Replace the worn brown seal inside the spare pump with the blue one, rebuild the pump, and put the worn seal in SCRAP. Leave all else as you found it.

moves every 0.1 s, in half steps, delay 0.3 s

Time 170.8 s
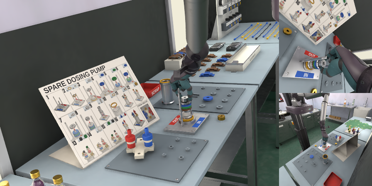C520 R529620554523595520434500576015t515525624i515565625m507544574r490540566l479539559e537497476

R506498501495418504500m500500497r500500497l500500498
R504498500489394508500m500500497r500500497l500500498e473458670
R505498498478384511500t499513497i502487496m500500497r500501497l500500498e483476677
R504498497469382511500
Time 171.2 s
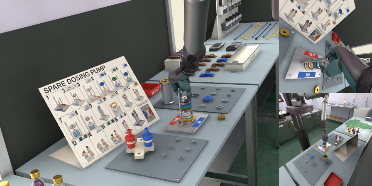C520 R529620553522595521431500572011t516528624i515564625m507544569r490540561l479540555e536495480

R505498498464384508500i502489497m500500497r500501498l500501498e504514651
R504498500462382502500e509526626
R504498500463378496500t501515496m500501498r500501498
R507498499470388493500e509542567
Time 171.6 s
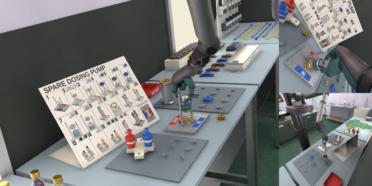C520 R528620554505598520402501518012t515526624i515563625m507544566r490541558l479540553e534492507

R510498499477418492500m500501499r499501499l500501499
R510498499486450492500
R508498498493474496500
hold
